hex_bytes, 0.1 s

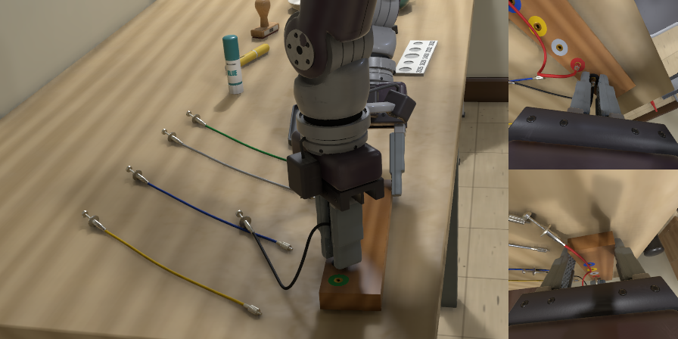R 88 468 883, -10 84 -53, 98 0 -19, 60. L 43 453 721, 0 100 0, 43 0 -90, 14. Camera 489, -5 44 90, 99 10 0

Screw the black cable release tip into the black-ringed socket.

80080080080080080083B8008008007FB7FA62ED7F
